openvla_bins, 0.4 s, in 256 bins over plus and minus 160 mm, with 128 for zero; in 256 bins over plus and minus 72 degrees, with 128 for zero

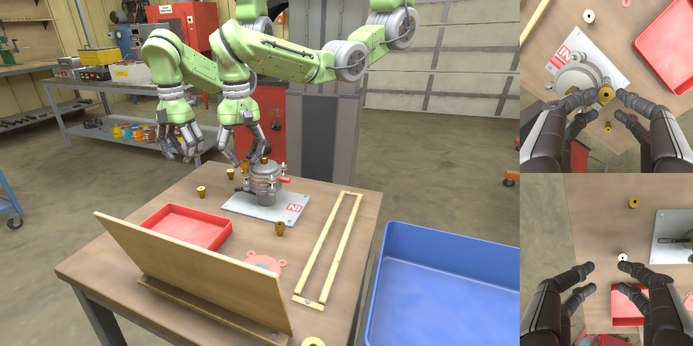R -203 -49 765, 5 88 47, 89 17 -42, 32, tips 18 -24 146, 18 24 147, -18 24 146, -18 -24 146. L -42 -37 702, 6 88 47, -95 18 -23, 24, tips 18 20 147, 18 -20 146, -18 -20 146, -18 20 146. Base. Camera 1251, -5 -88 -47

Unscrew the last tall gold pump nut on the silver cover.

128 128 128 128 128 128 65 128 128 128 128 128 128 128 128 128 128 128 128 133 128 129 130 159 144 50 128 128 128 128 128 128 128 128 128 128 128 128 128 128 128
